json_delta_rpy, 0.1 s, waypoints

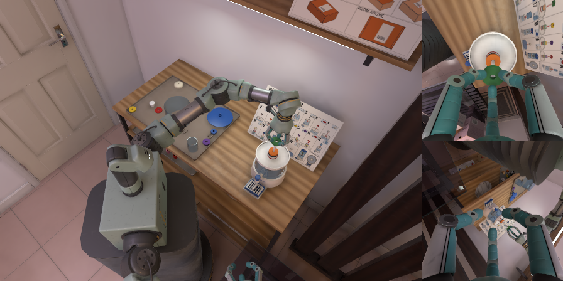R 355 -250 298, -1 77 -64, -1 64 77, 40, tips 0 -28 147, 24 14 147, -24 14 147. L 593 261 297, 0 0 -100, 58 82 0, 28, tips 0 21 147, 18 -11 147, -20 -12 147. Base. Camera 254 -421 1268, 4 59 -81, 100 -9 -2

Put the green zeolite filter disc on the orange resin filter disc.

{"right": {"position": {"x": 0.0, "y": -0.5, "z": -0.1}, "rotation": {"roll": -0.3, "pitch": -0.2, "yaw": -0.3}, "thumb": {"thumb_x": 0.0, "thumb_y": -0.6, "thumb_z": 0.8}, "index": {"index_x": 0.0, "index_y": -0.1, "index_z": 0.1}, "middle": {"middle_x": -0.6, "middle_y": -0.5, "middle_z": 0.1}}, "left": {"position": {"x": -0.1, "y": 0.6, "z": -26.2}, "rotation": {"roll": 0.2, "pitch": -0.1, "yaw": 0.1}, "grip": 0.09, "thumb": {"thumb_x": 0.0, "thumb_y": -12.7, "thumb_z": -5.7}, "index": {"index_x": -15.0, "index_y": 8.1, "index_z": -7.8}, "middle": {"middle_x": 15.9, "middle_y": 10.2, "middle_z": -8.0}}, "base": {"forward": 0.0, "left": -0.6, "turn_left": 0.0}}
